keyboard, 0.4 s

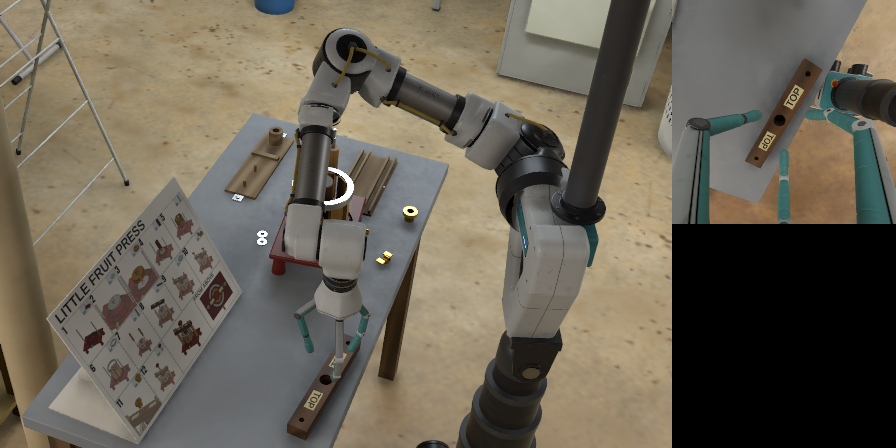R 84 1290 1094, 0 100 1, 91 0 -41, 75, tips 0 -45 199, 38 22 200, -38 22 200. Base. Camera 1378, 5 66 75, 100 -7 0

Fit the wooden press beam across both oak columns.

> a1 f16 s2
